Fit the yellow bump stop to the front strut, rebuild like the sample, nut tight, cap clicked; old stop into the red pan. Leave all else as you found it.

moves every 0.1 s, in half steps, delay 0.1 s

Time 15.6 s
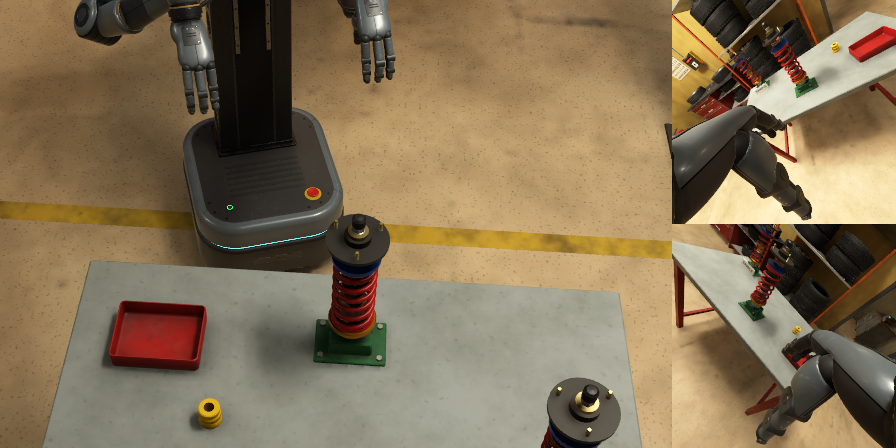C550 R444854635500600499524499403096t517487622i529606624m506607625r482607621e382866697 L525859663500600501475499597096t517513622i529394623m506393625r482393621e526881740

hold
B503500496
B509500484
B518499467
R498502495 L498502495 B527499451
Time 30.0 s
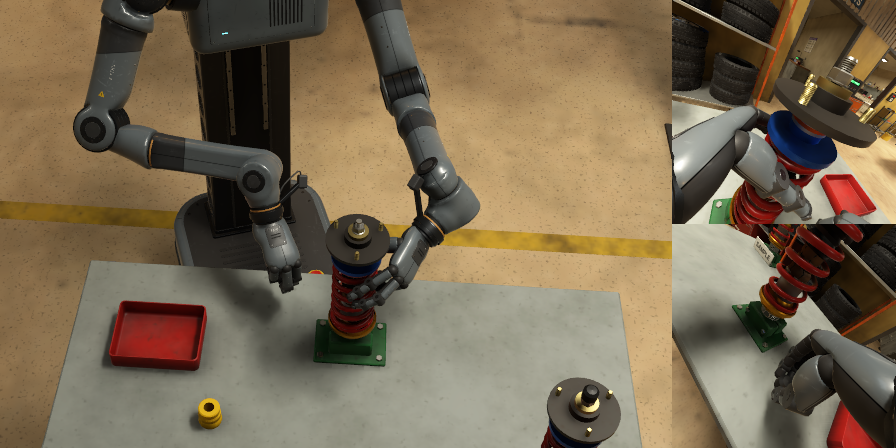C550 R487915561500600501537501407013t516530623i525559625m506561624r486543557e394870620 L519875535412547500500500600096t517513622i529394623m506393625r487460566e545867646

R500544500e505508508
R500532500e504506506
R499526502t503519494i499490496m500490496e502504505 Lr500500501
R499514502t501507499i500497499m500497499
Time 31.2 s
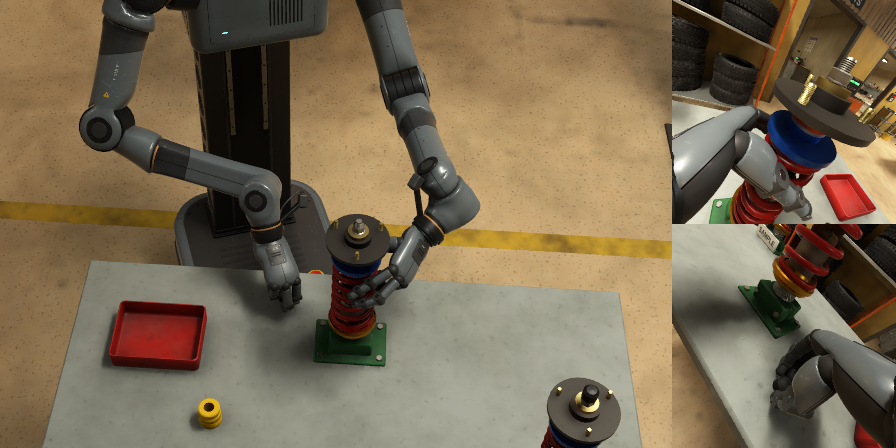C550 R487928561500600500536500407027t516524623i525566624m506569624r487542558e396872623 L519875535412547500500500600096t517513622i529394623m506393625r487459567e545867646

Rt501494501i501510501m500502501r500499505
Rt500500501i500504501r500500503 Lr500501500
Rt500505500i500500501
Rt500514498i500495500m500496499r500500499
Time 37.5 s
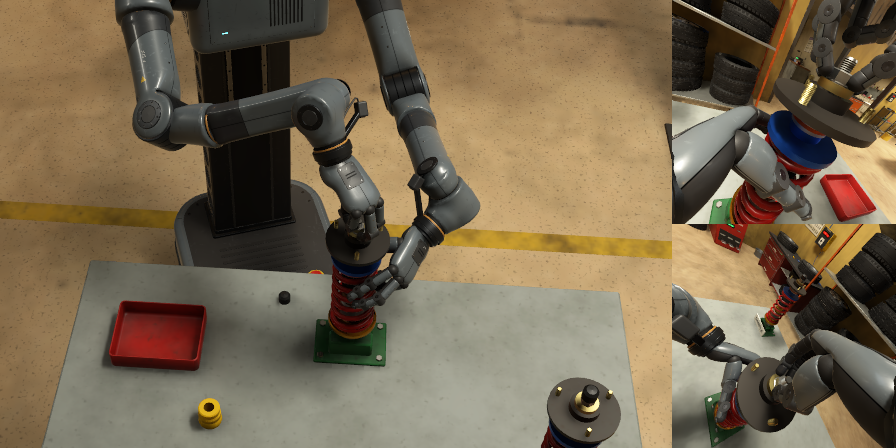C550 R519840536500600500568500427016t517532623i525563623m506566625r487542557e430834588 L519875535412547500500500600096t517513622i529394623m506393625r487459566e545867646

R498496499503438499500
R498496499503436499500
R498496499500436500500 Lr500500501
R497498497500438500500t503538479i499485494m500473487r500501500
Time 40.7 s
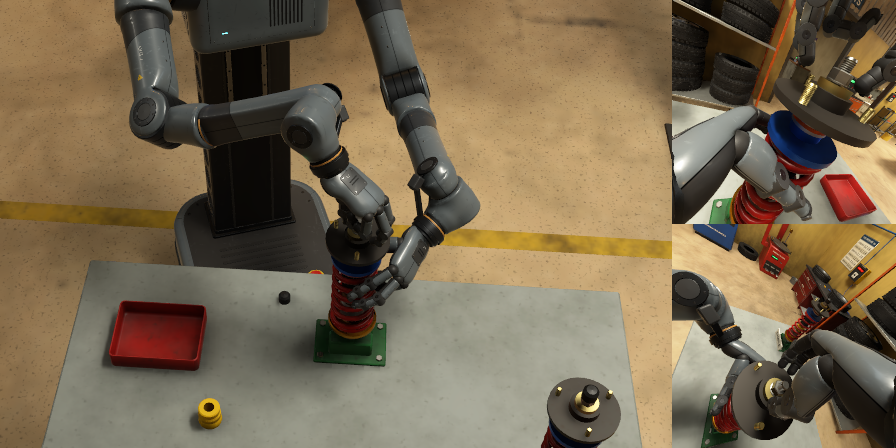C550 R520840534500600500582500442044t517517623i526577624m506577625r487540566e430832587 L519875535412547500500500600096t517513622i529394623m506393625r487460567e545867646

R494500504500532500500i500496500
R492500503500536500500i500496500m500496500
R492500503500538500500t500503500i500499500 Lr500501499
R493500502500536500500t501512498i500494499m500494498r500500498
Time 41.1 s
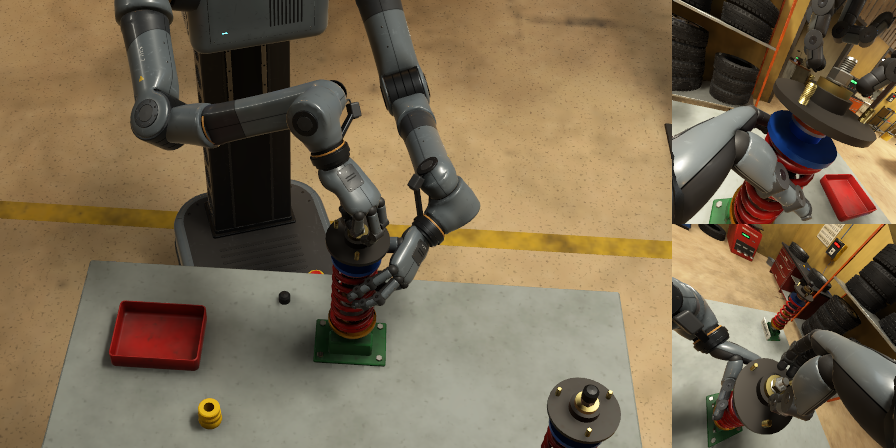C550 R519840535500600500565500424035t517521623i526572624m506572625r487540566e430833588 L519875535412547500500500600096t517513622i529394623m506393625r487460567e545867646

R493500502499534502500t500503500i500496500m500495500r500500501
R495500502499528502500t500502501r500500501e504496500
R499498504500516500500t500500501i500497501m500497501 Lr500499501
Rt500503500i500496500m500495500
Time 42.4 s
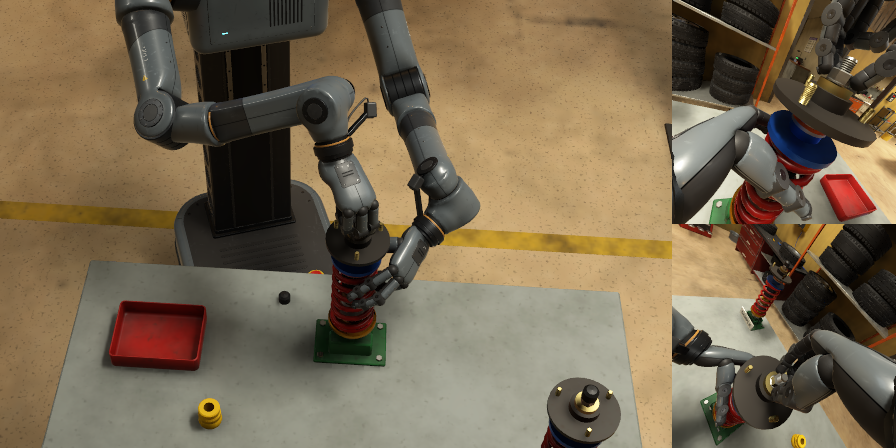C550 R518840535500600500545500411013t517531624i525566625m506555625r487540567e432834588 L519875535412547500500500600096t517513622i529394623m506393625r487459567e545867646

Rt503528489i499486495m500489493r500500497
Rt504530486i499484494m500489493r500500497
R502498501500498500500t505533484i498481493m500488493r500500497 Lr500500499
R502498501500488500500t505537481i498479492m500486492r500500497
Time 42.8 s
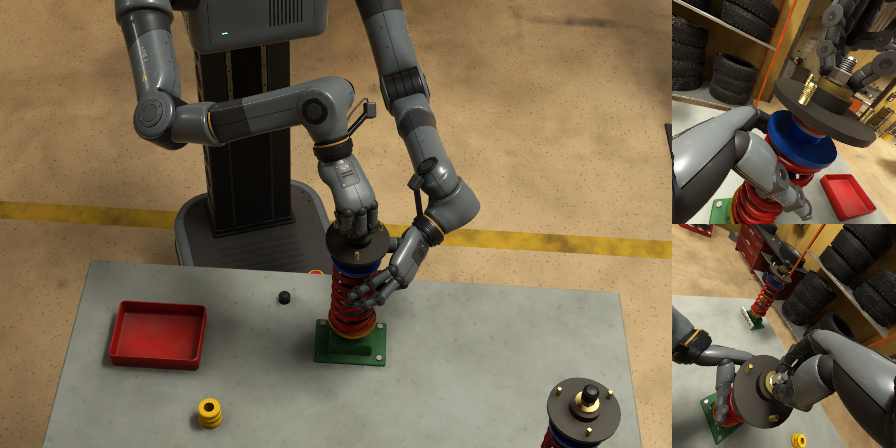C550 R518840535500600500545500411007t517535623i525564624m506552623r487540563e432834588 L519875535412547500500500600096t517513622i529394623m506393625r487460567e545867646

R503498499500478500500t506540478i498477491m500485491r500500497
R503498499498464499500t506540477i498476490m500490494r500500497
R503498497500452500500t506540477i498473489m500492495
R503498497500448500500r500501498 Lr500500501
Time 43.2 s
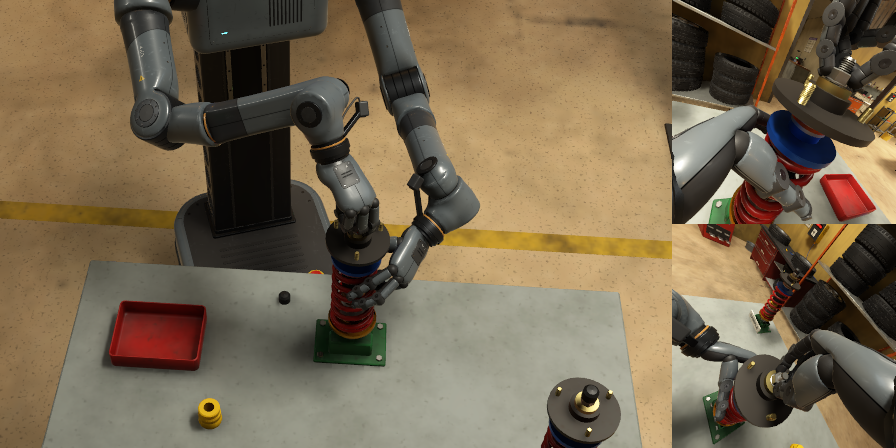C550 R518840535500600500558500418001t517536623i525565625m506543618r487540559e430834588 L519875535412547500500500600096t517513622i529394623m506393625r487460566e545867646

R503498497501448498500
R503498497501446498500
R505500498500446500500t508540478i498473489m500492495r500501499
R505500498500448500500
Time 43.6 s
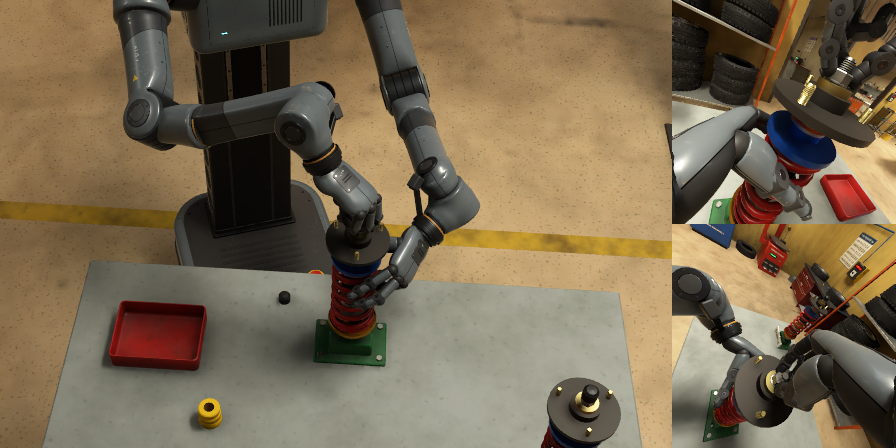C550 R518840535500600500587500450000t516537622i525565625m506542618r487541557e428832587 L519875535412547500500500600096t517513622i529394623m506393625r487460566e545867646

R506498500501448498500
R506500500501448498500
R506500500500448500500
R507498503500458500500
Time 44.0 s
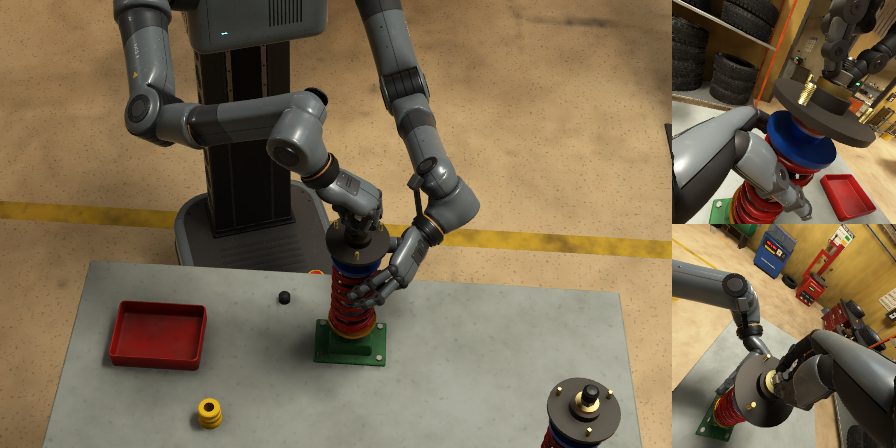C550 R518840534500600500599500486000t516537623i525565625m506542619r487542557e430827586 L519875535412547500500500600096t517513622i529394623m506393625r487460566e545867646

R507498503500470500500t505531485i498478492m500494496
R507498503500482500500t502511496i499492498m500498498
R505498504t500499500i500501500m500501500
Ri500501500m500502500 Lr500499501
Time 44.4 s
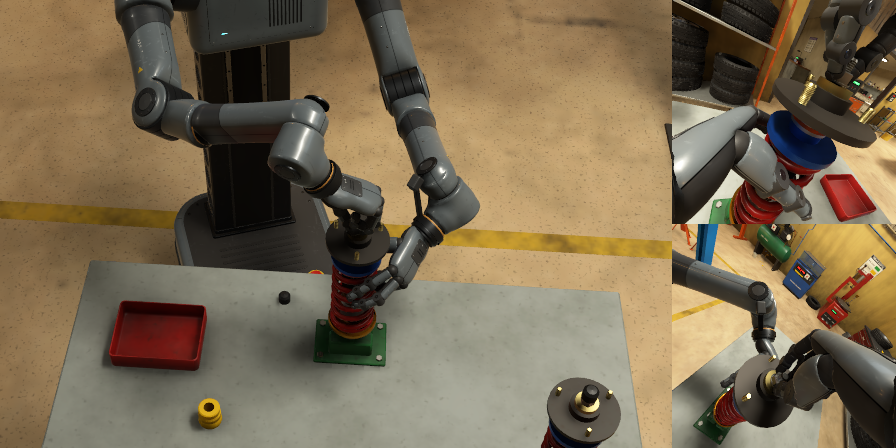C550 R518840534500600500600500504001t516536623i525565625m506542619r487542557e433824585 L519875535412547500500500600096t517513622i529394623m506393625r487460566e545867646

Rt500500499i500502500m500503501
Rt500499499i500503500m500504501
Rt500495500i501505500m500511503r500499502
R503500503t500489500i501509499m500521504r500499505
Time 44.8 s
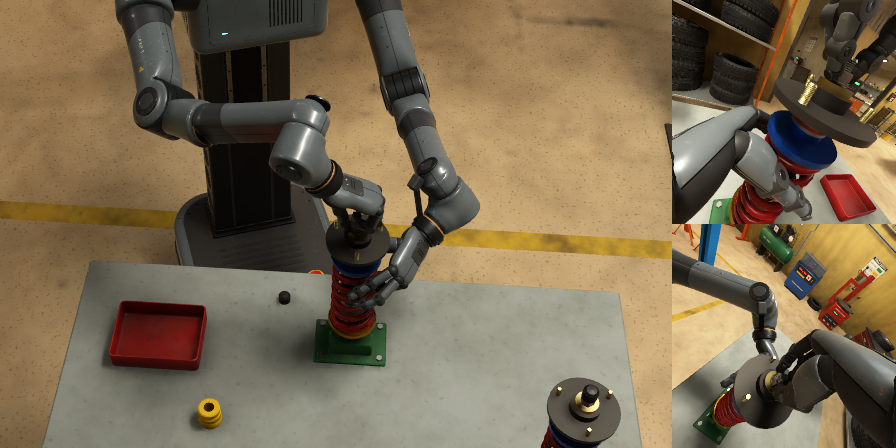C550 R518840534500600500600500505006t516533623i525567625m506543618r487542557e433824585 L519875535412547500500500600096t517513622i529394623m506393625r487459567e545867646

Rt500487501i501510500m500530506r500499505
Rt500491501i501506500m500534506r500499506 Lr500501500
Rt500497500i500501500m500525503r500499505
Ri500497500m500504501
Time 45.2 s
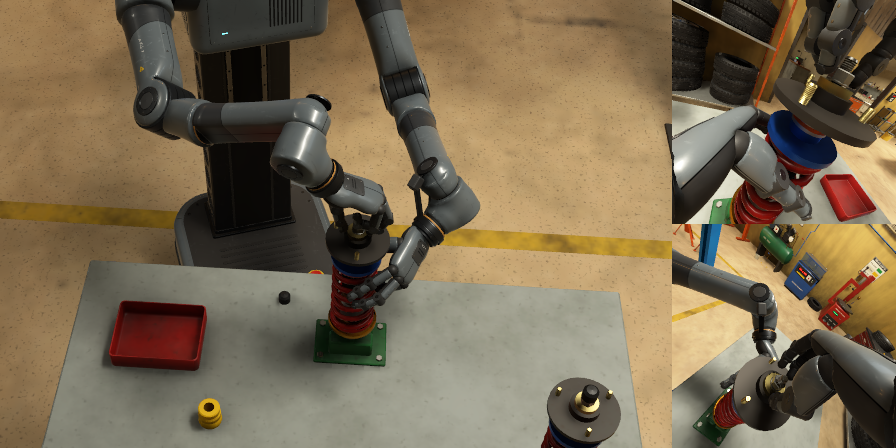C550 R519840535500600500600500505038t516521624i526578625m506572623r487541563e433824585 L520875535412547500500500600096t517513622i529394623m506393625r487459567e545867646

R498500499500502500500t501497500i500499500r500500502
R500500500500514500500t500496500i500501500m500496501
R502500501500530500500t500496500i500501500m500499500
R504498500500542500500t500498500
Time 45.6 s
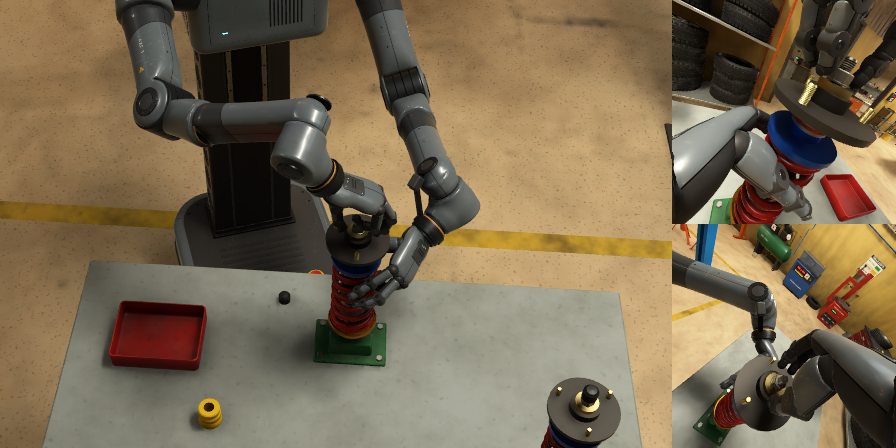C550 R519840534500600500600500501042t517518623i526576625m506577624r487540566e433825585 L520875535412547500500500600096t517513622i529394623m506393625r487460567e545867646

R504500500500550500500
R504500500500554500500
R504500500500552500500 Lr500500499
R504498500500544500500
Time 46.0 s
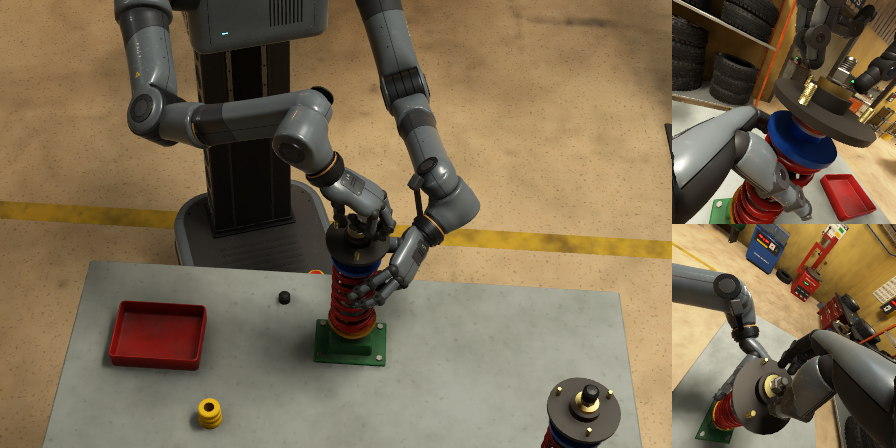C550 R520840534500600500592500461044t517517623i526577625m506577624r487540566e429830586 L519875535412547500500500600096t517513622i529394623m506393625r487460567e545867646

R502500501500534500500
R502500501500518500500
R500500500500506500500
hold
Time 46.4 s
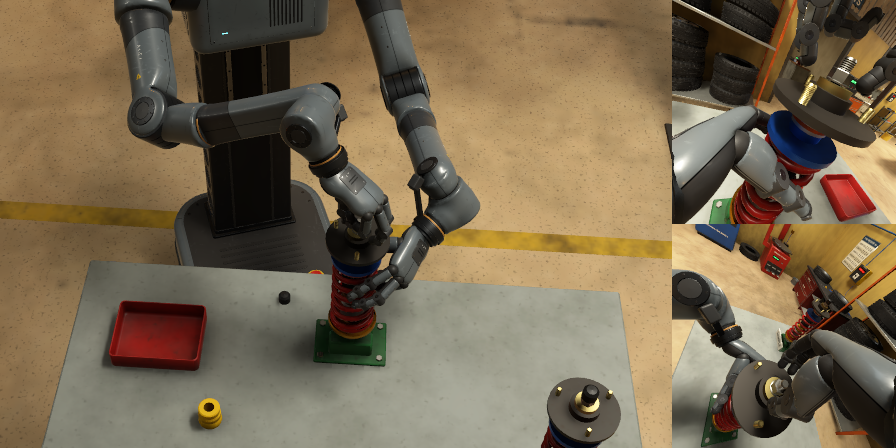C550 R520840534500600500583500443044t517517623i526577625m506577624r487540566e429831587 L519875535412547500500500600096t517513622i529394623m506393625r487460566e545867646

hold
R506500485
R512500468
R517500468 Lr500500501
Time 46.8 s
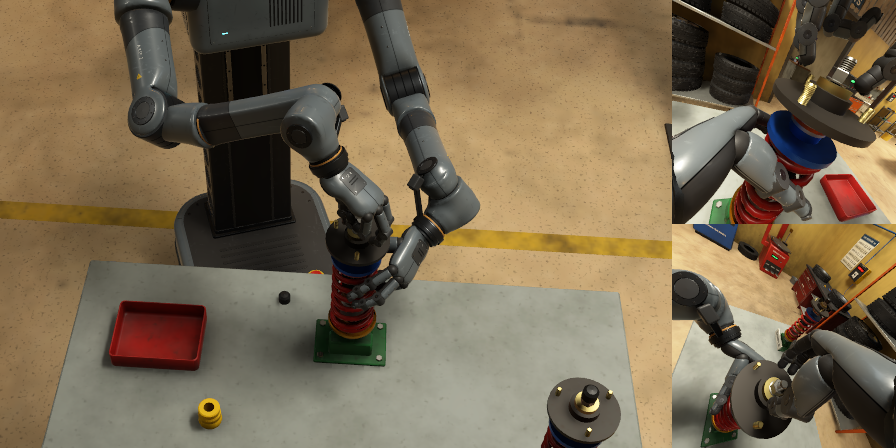C550 R521840532500600500582500443044t517517623i526577625m506577624r487540566e432829587 L519875535412547500500500600096t517513622i529394623m506393625r487460566e545867646

R518500477
R523500490t501505500
R530500501
R529500513t503507500 Lr500499501
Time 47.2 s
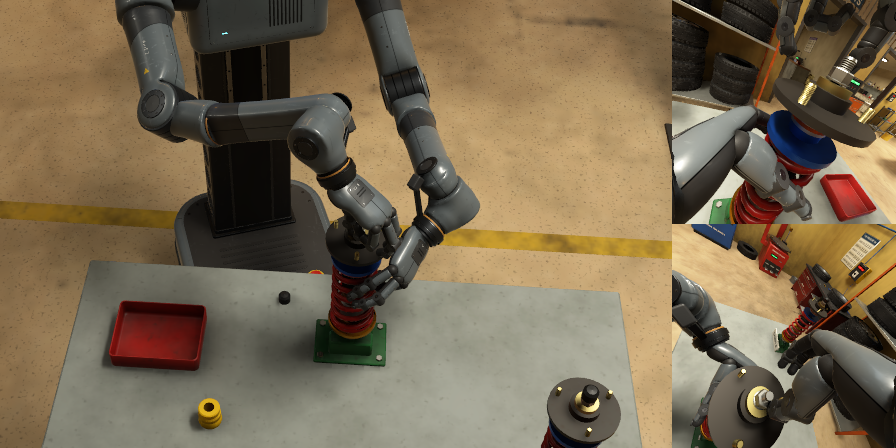C550 R524840528500600501582500443048t514512623i526577625m506577624r487540566e435827587 L519875535412547500500500600096t517513622i529394623m506393625r487460567e545867646

R525498525t506507500
R512500535t508505500
R500500539t509499501
R482504530t507493501
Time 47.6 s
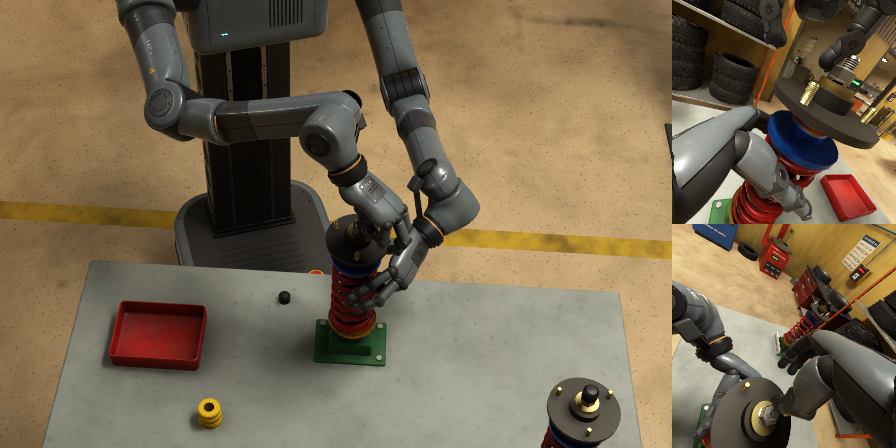C550 R528839530500600500583500444035t514525622i526577625m506577624r487540566e437826587 L519875534412547500500500600096t517513622i529394623m506393625r487459567e545867646

R472500513t503494501 Lr500500499
R473502498t498496500e474506496
R476502489t496497500
R483500478t494497500 L500500500r500501500
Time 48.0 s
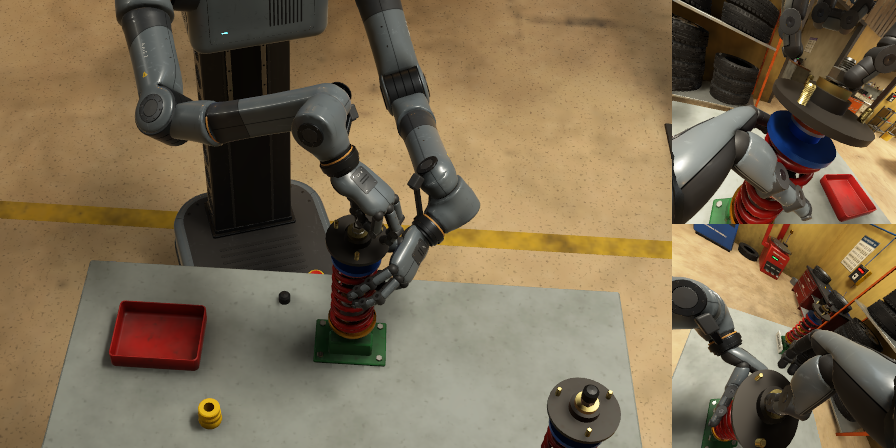C550 R524840534501600500582500443042t522519624i526577625m506577624r487540566e432830587 L519875535412547499500500600096t517513622i529394623m506393625r487459567e545867646

R489500472t494499500 L498500499
R503500471t495502500
R518500477 L501502498
R526500489t499504500
